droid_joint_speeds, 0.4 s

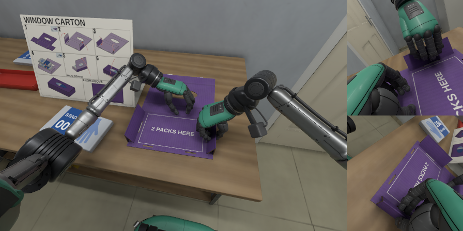R joints 49 33 -52 107 70 -83 -38, 412 -37 31, 3 -16 -99, -8 98 -16, 10, tips 17 31 124, 22 56 124, 4 57 125, -12 53 120, -28 56 109. L joints 42 24 -29 78 86 -84 -55, 503 75 26, -19 -29 -94, -16 95 -26, 25, tips 15 -27 125, 20 -67 125, 4 -67 126, -12 -67 122, -28 -69 109. Torso joints 250. Base. Head 12 45. Camera 130 17 475, 60 15 -78, 21 -98 -2

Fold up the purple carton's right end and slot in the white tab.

[0.12, -0.16, 0.03, -0.33, 0.24, -0.19, -0.03, 1.00, 0.000, 0.000, 0.000, 0.000, 0.000, 0.000, 0.000, 0.000, 0.000, 0.000, 0.000, 0.000, 0.000, 0.000, 0.000, 0.00, -0.02, -0.01, -0.07, 0.00, 0.01, -0.06, 0.74, 0.000, 0.000, 0.000, 0.000, 0.000, 0.000, 0.000, 0.000, 0.000, 0.000, 0.000, 0.000, 0.000, 0.000, 0.000, 0.000, 0.000, 0.000, 0.000, 0.00, 0.00]
